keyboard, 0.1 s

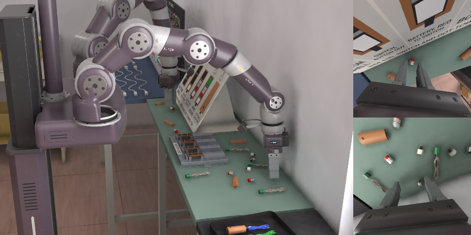R 293 695 1376, 9 100 -1, 10 0 99, 64. L -22 689 1961, 4 100 0, -41 2 -91, 26. Base. Camera 722, 0 36 93, 100 0 0

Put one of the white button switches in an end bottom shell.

R> f3 q1
